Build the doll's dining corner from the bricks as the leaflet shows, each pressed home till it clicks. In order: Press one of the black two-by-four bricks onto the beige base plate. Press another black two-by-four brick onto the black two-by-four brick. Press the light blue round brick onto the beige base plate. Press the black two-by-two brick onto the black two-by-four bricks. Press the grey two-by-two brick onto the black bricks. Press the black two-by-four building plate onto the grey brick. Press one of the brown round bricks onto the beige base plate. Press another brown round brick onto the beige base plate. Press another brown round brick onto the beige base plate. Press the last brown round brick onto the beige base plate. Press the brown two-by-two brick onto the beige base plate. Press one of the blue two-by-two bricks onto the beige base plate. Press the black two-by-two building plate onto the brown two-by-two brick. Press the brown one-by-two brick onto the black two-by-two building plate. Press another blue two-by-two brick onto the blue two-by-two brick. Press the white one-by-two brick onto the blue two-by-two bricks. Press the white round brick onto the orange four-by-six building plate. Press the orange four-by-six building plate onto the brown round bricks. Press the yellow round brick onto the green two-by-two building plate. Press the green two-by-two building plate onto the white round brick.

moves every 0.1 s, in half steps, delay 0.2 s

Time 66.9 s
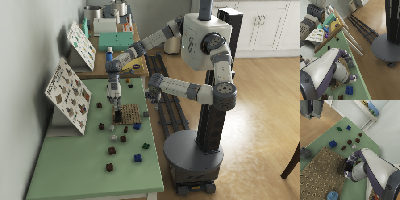C532 R460711561501600500510500401026t515525624i523566625m506566625r490542556l478542551e483666661 L511702555500600500514500401054t515487624i523419625m506419625r490460566l479461559e582648492

hold
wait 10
R500502500501500502500
R499506498
R499506498
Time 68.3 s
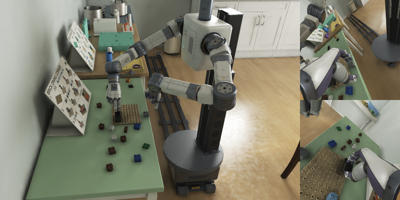C532 R460711560501600500510499400026t515525624i523566625m506566625r490542556l478542551e483666660 L511702555500600500514500401054t515487624i523419625m506419625r490460566l479461559e582648492

R499506498 L498500501
R500506500 L494492509
R500508500 L484490519
R500512500 L466512537
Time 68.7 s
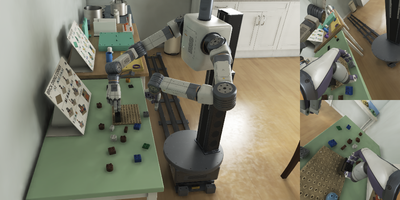C532 R460712560500600500510500400026t515525624i523566625m506566625r490542556l478542551e484666660 L511702555500600500514500401054t515487624i523419625m506419625r490460566l479461559e582648492

R500516500 L452544552
R500522500 L448570557
R500526500 L451576551
R500524500 L467570534e459536525
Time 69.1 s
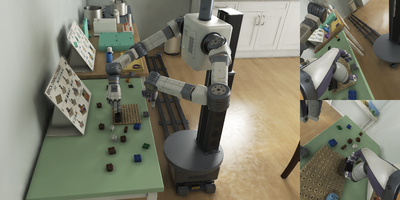C532 R460713560500600500510500400026t515525624i523565625m506566625r490542556l478542551e484667660 L506704562500600500514500401054t515487624i523419625m506419625r490460566l479461559e574652494

L479554520e476520515
R501514502 L491532505e493512507
R501506502 Le499506503
R500502500
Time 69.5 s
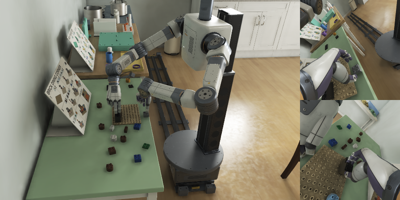C532 R460714560500600499510499400026t514524624i523565625m506566625r490542556l478542551e484667659 L499717570500600500514500401054t515487624i523419625m506419625r490460566l479461559e565659499

R500500500 L499500498
hold
hold
R500500500t502513497i499493498m500494498r500501500
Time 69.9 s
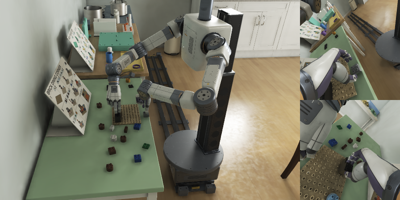C532 R460714560500600500510500400026t514524624i523565625m506566625r490542556l478542551e484667660 L499719570500600500514500401054t515487624i523419625m506419625r490460566l479461559e565660500

R500498500t499500500i500499500m500499500r500500499
Rt500498500i500502500m500502500r500499500
Rt500496500i500504500m500504500r500499500
Rt500494500i500509500m500508500r500499502l500499501
R499494503r500501504l501497503
R501476509t501498500r500499505l501498505
R500456519500506500500t501501500
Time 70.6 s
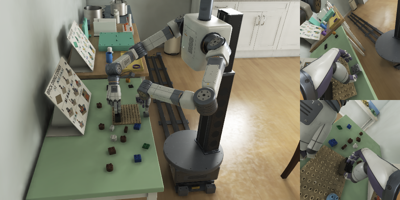C532 R460714560500600500510500400035t514520624i523570625m506570625r490541556l478541551e484667660 L499719570500600500514500401054t515487624i523419625m506419625r490460566l479461559e565660500

R500452547500520500500r500499506l500500502e480488564
R504460575500534500500l500500502
R505476597500542500500
R505486600500542500500r500500502l500500502
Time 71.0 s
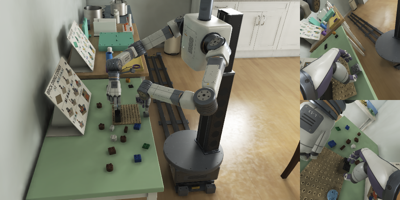C532 R460707564500600500505500400042t515518624i523575626m506575625r490540562l479539556e482665665 L499719569500600500514500401054t515487624i523419625m506419625r490460566l479461559e565660500

R504494603500544500500
R505496600500544500500l500500502
R506496602502544499500
R506496602502542499500
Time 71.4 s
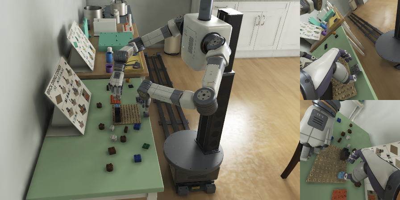C532 R460703583499600500477499403041t515519624i523575626m506575625r490540566l478539558e481667686 L499719570500600500514500401054t515487624i523419625m506419625r490460566l479461559e565660500

R504494603502544499500l501500501
R505496600499542498500
R504496596499540498500
R503498585502536499500
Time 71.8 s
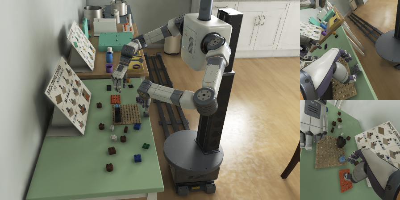C532 R461703600499600500453500411041t515519624i523575626m506575625r490540566l478539559e486669704 L499719570500600500514500401054t515487624i523419625m506419625r490460566l479461559e565660500

R503500555502524499500e514490543
hold
R499500503
hold
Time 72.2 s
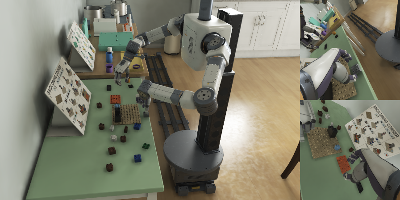C532 R462702618500600500431500427041t515519624i523575626m506575625r490540566l479539560e491668718 L499719570500600500514500401054t515487624i523419625m506419625r490460566l479461559e565660500

hold
Rt500499500i500501500m500499500
Rt500493501i499509501m500491497
Rt500482501i496520501m499478480
Rt500474499i495525499m500471460
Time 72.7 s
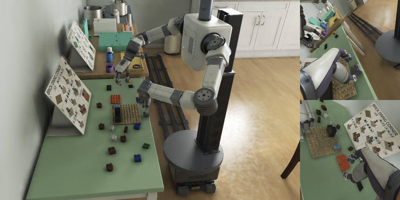C532 R462702619500600500431500428041t515518624i523575626m506575625r490540566l479539560e491668718 L499719570500600500514500401054t515487624i523419625m506419625r490460566l479461559e565660499

Rt500476498i494521497m500479455
Ri495512497m501492471
hold
Rm500500496
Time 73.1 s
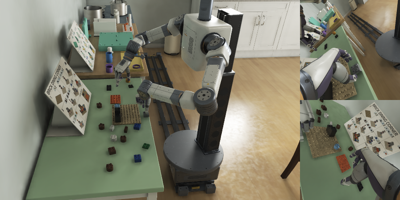C532 R462702619500600500431500428064t515494624i518601625m505545587r490540566l479539560e491668718 L499719569500600500514500401054t515487624i523419625m506419625r490460566l479461559e565660499

hold
Rm500500499 L502490499
L502470496500498500500
L504474495
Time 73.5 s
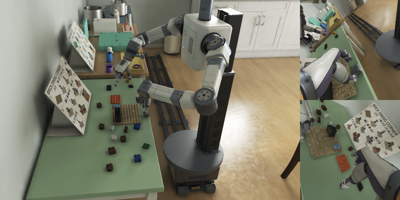C532 R462702619500600500431500428072t515488623i515606624m506544574r490540566l479539560e491668718 L499719569500600500514500401054t515487624i523419625m506419625r490460566l479461559e565660499

L506506494
L505528497
L502524496
hold
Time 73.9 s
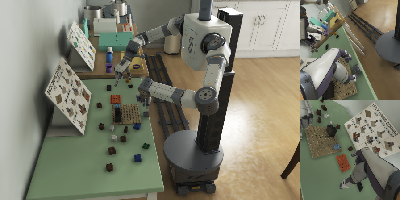C532 R462702619500600500431500428072t515488623i515606624m506544574r490540566l479539560e491668718 L499717569500600500515500401054t515487624i523419625m506419625r490460566l479461559e566659499

hold
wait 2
R492490510t500516501i500488502 L500516500t500495500i500505500m500505500
R480482521500504500500t500517500 L501530502
R465488538500518500500t500515497i500487501 L501536502t500495500i500505500m500505500
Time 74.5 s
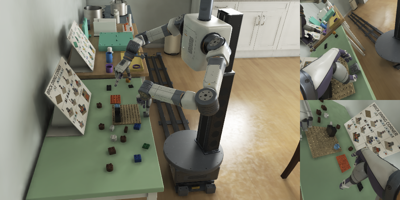C532 R462702619500600500431500428072t515488623i515606624m506544574r490540566l479539560e491668718 L500719568500600500515500401054t515487624i523419625m506419625r490460566l479461559e566660499

R456508548500530500500t500510492i500489492 L501528502t500496500i500505500m500505500
R449524555500540500500t501511484i500489488 L500518500t500496500i500505500m500505500
R450530556500540500500t501509486i501489483 Lt500496500i500505500m500505500
R451530553500542500500t500504492i501492489 Lt500496500i500505500m500505500
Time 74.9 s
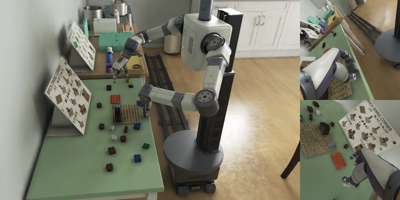C532 R457700625500600500424500435044t515507621i515589624m506544574r490540566l479539560e492666722 L500725569500600500515500401042t515482624i523425625m506425625r490460566l479461559e566662500

R451530553501540502500t500503497i501497494 Lt499496500i500504500m500505500
R451532553501540502500t500501499i499500500 Lt499496500i500505500m500505500
R451534553501540502500t500507498i500496498m500500498r500501498l500500498 Lt500495500i500505500m500505500
R452536552500542500500t500502499i500497499m501500500r500501500l500500499 Lt500501500i500502500m500500499
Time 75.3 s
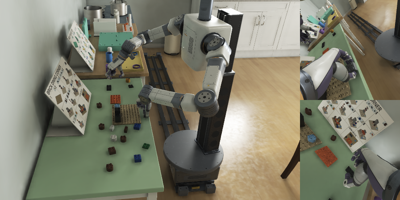C532 R447706635500600499409500458030t516516608i516577608m506544574r490540566l479539560e495668725 L500726569500600500515500401031t515477624i523431625m506431625r490460566l479461559e566663500

R456540548500538500500t500505499i501494498m500500498r500500498l500500499 Lt501490498i500503499m500504498r500500499
R468544536500526500500t500498500i500502500m500500501r500500501l500500501 Lt502481495i499507498m500508497r500500497l500500498
R479544522e505506501 Lt502473492i499510497m499511496l501500497
R490528511 Lt502476492i498511496r500500497
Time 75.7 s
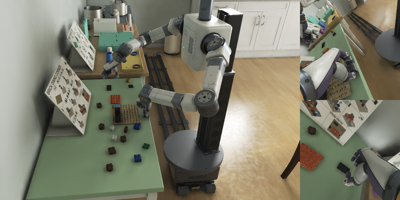C532 R438713645500600499401500483024t516520606i517574607m506544574r490541565l479539559e497670726 L500725569500600500515500401029t515477625i524434625m506433625r490460566l479461559e567662500

Ri500501501 Lt502476492i498512496m499513495r500500497l501499497
Lr500500497
R500500500 Li499513497r500500497l500500498
Lt502476493m500512496r500500497l500500498
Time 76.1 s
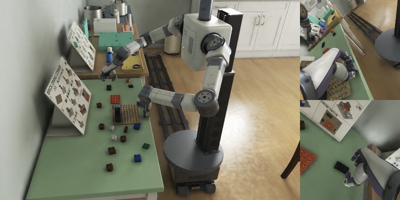C532 R435719648500600500401500488027t516518606i516576607m506544574r490540566l479539559e498671726 L500726568500600500515500401026t515474624i523433625m506433625r490460563l479461556e567662500

hold
hold
Lr500499498l500499498
hold
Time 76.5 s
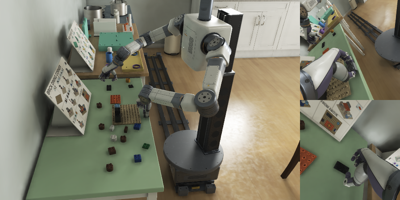C532 R435719648500600500401500488027t516518606i516576608m506544574r490541566l479539559e498671726 L500725568500600500515500401026t515475624i524434626m506433625r490460559l479461553e567662500

L499490498
L493472497500498500500r499499499l500499499
L487458494500490500500
L482460490500476500500
L477468486500464500500r500498499l500499500e512480488
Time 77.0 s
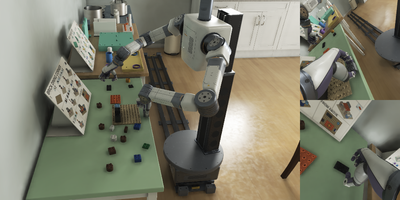C532 R435719648500600500401500488027t516518606i516576608m506544574r490541566l479539559e498671726 L499724568500600500515500401026t515475624i524434626m506434625r490459557l478459551e566662500

L472474484503458501500e512480488
L469476484501458502500
L467480485500458500500
L466480486500458500500
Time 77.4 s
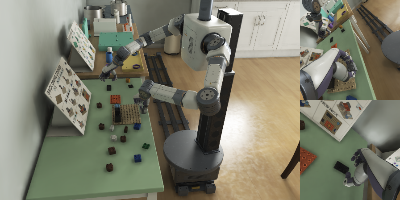C532 R435719648500600500401500488027t516518606i516576608m506544574r490541566l479539559e498671726 L495717566500600500535500406026t515475624i524434626m506434625r490457556l478458551e568658498

L463482485502458499500
L463484485500458500500
L463486485500458500500
L462486488501458502500
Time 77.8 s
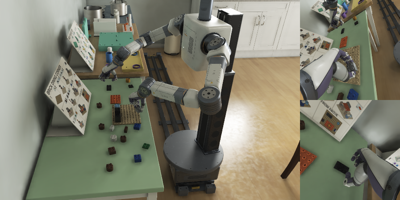C532 R435719648500600500401500488027t516518606i516576608m506544574r490541566l479539559e498671726 L489713563500600501559501419026t515475624i524434626m506434625r490457556l478458551e569657497

L463488490501458502500
L463490490500458500500
L460490489500458500500
L460488489502458499500
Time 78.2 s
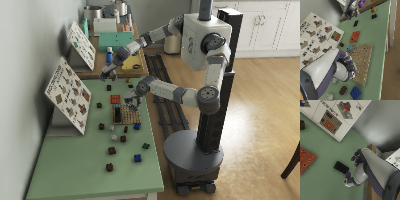C532 R435719648500600500401500488027t516518606i516576608m506544574r490541566l479539559e498671726 L482710561500600501577501436026t515475624i524434626m506434625r490457556l478458551e567657497

L460490489500458500500
L460490489500458500500
L460492489500458500500
L460492489501458502500
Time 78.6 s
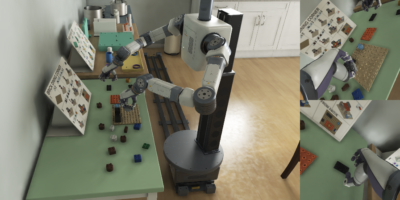C532 R435719648500600500401500488027t516518606i516576608m506544574r490541566l479539559e498671726 L474708558500600502593501463026t515475624i524434626m506434625r490457556l478458551e563659500

L460496489500458500500
L460498489500458500500
L460504489500458500500e463510525
L467516492500466500500
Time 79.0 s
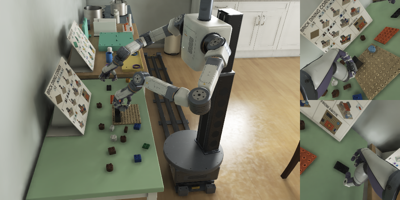C532 R435719648500600500401500488027t516518606i516576608m506544574r490541566l479539559e498671726 L467707556499600502599501487026t515475624i524434626m506434625r490457556l478458551e558662503

L475530494500480500500
L486532497
L495522499
hold
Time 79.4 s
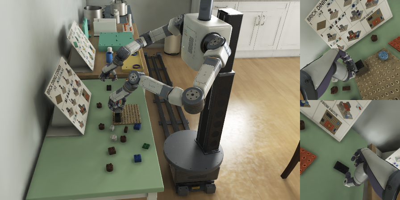C532 R435719648500600500401500488027t516518606i516576608m506544574r490541566l479539559e498670726 L460708555499600502599501512026t515475624i524434625m506434625r490457556l478458551e552664507

hold
hold
hold
hold
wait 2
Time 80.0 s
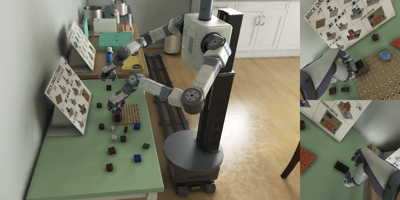C532 R435719648500600500401500488027t516518606i516576608m506544574r490541566l479539559e498670726 L459711554498600502599501514026t514475624i524434625m506434625r490457556l478458551e552665508

hold
L502502503486500497500
L502498508474498495500
L501494513461498493500
L501496513458498493500
L502502511458498493500
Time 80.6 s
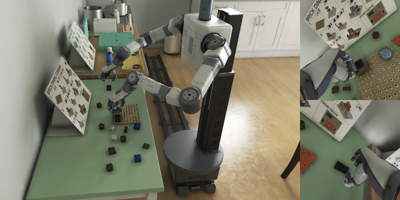C532 R435719648500600500401500488027t516518606i516576608m506544574r490541566l479539559e498670726 L459711554500600492599501514026t514475624i524434626m506434625r490457556l478458551e550665509

L500510507460496492500
L499514505461496493500
R499498498 L499518505464498494500e460498534
R500482496 L501518502476500496500
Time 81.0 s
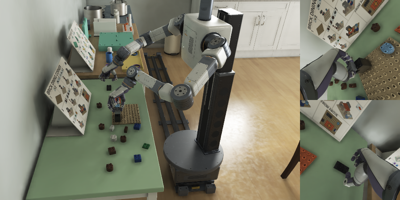C532 R435719648500600500401500488027t516518606i516576608m506544574r490541566l479539559e498670726 L459711555505595468599500516026t514475624i524434626m506434625r490457556l478458551e541665515

R498468489 Lt505476493i498513496
R498486489 L502508499498500497500
R498520489502498499500
R500532496
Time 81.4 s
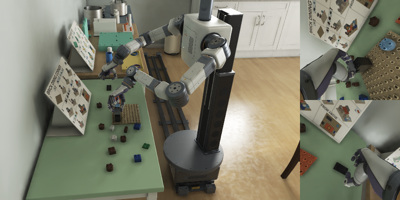C532 R435715647500600500401500488027t516518606i516576608m506544574r490541566l479539559e497670726 L459712555507588453599501517026t513475624i523434625m506433625r490457556l478458551e536664520

L500508500
R499502498
hold
Lt506475492
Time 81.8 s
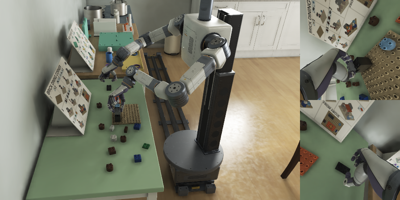C532 R435719647500600500401500487027t516518606i516576608m506544574r490541566l479539559e497671724 L459712555508588452599500517026t514475624i523434625m506434625r490457556l478458551e535664520

hold
hold
R499510498 L500508504492500498500
R501522497 L501510509479498496500
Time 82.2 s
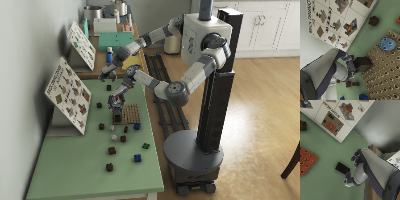C532 R435719646500600500401500487027t516518606i516576608m506544574r490541566l479539559e497671724 L459712555508588452599500517026t514475624i523434625m506434625r490457556l478458551e535664520

R501538497 L500512512471496494500
R498548501 L501514513467496492500
R499548503 L501516513468496494500
R500542500 L502516511471498494500t508476493
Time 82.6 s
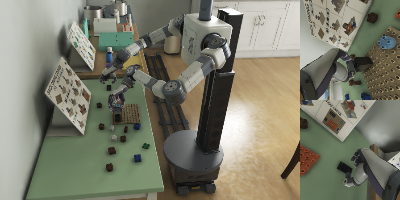C532 R435722646500600500401500487027t516518606i516576608m506544574r490541566l479539559e498673724 L459712556510582443598501519026t513475624i523434625m506434626r490457556l478458551e532664524

R500530500 L501514506481500495500
R499522498
hold
R499504498
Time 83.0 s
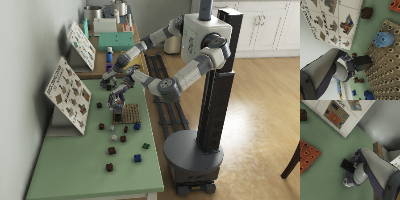C532 R435731646500600500401500487027t516518606i516576608m506544574r490541566l479539559e499676723 L459713557514569429598501520026t513475624i523434625m506433626r490457556l478458551e527665531

R500504500
hold
hold
R500502500500500500500i499500500
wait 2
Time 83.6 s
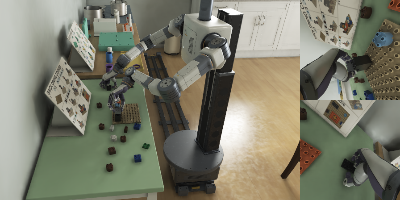C532 R435731646500600500401500487027t516518606i516576607m506544574r490541566l479539559e500676723 L460713557514568428598501520026t513475624i523434625m506433626r490457556l478458551e527665531

Lt509475493m500513495
hold
L503510505496500498500
L503514510485500498500
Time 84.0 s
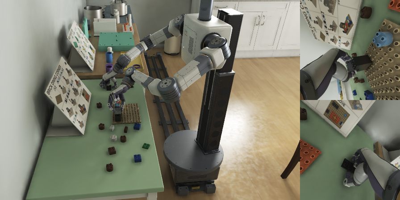C532 R435731646500600500401500487027t516518606i516576607m506544574r490541566l479539559e500676723 L460713557514568428598501520026t514475624i523434625m506433626r490457556l478458551e527665531

L505518516475500497500
Ri500500501 L503522517467500496500
L502518515467500496500t498479493i500504499m499518493e476504550
L502520515469500495500
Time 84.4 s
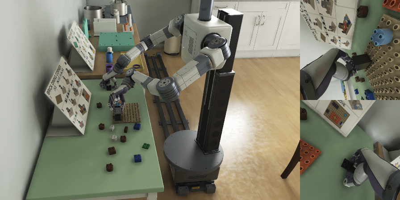C532 R435731646500600500401500487027t516518606i516576607m506544574r490541566l479539559e500676723 L460714558515562423598502520019t522471624i522442623m507433626r490457556l478458551e525666535

L503518512476500496500t494480493i500503499m499518492
hold
Lt493480493
hold
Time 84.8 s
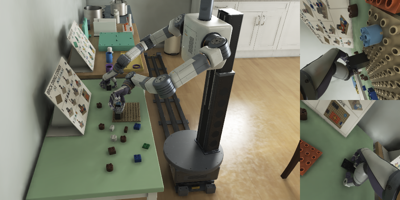C532 R435731646500600500401500487027t516518606i516576608m506544574r490541566l479539559e500676723 L460714560516544412598505520017t523470624i522443623m505433626r490457556l478458551e521666544

Lt493480493i501501500
hold
hold
Ri499500500
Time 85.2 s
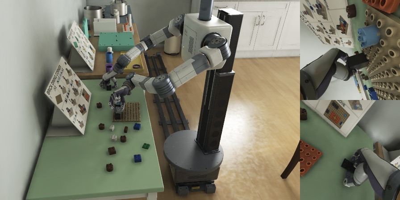C532 R435731646500600500401500487027t516518606i516576608m506544574r490541566l479539559e500676723 L460715561516542411598506520018t520470624i522443623m505433626r490457556l478458551e521667545

hold
Lt495479493
hold
hold
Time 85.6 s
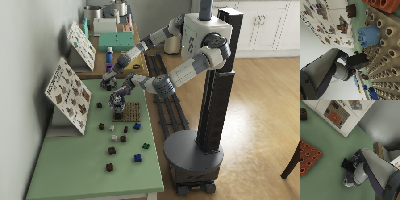C532 R435731646500600500401500487027t516518606i516576608m506544574r490541566l479539559e500676723 L460715561516542411598506520018t518470624i522443623m505432626r490457556l478458551e521667544

Lt496479493i501500501
hold
hold
L503514501
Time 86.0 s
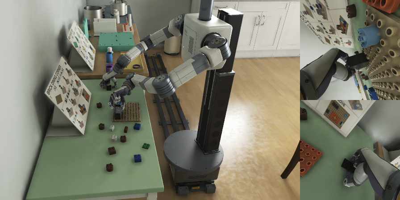C532 R435731646500600500401500487027t516518606i516576608m506544574r490541566l479539559e500676723 L460715561516542411598506520019t516471624i522443623m505432626r490457556l478458551e521667544

hold
L503512501
L503510501i501498501m501520491
L503504501
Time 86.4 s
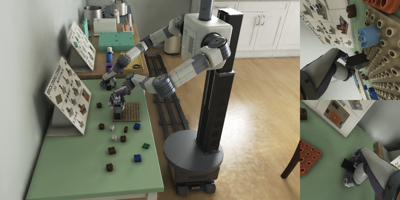C532 R435731646500600500401500487027t516518606i516576608m506544574r490541566l479539559e500676723 L460715561516542411598506520019t514471624i522443623m505431626r490457556l478458551e521667545

L503498501
L500490500
L499480498
L495472499
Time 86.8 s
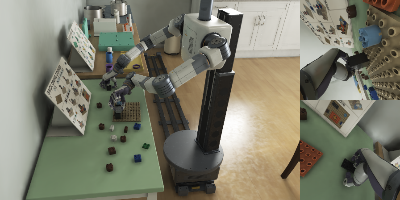C532 R435731646500600500401500487027t516518606i516576607m506544574r490541566l479539559e500676723 L461714561516543411598505520020t513471624i523441624m507431626r490457556l478458551e521666544

L487466498
L478470499503506498500
L473482498512518493500
L471496494517530490500
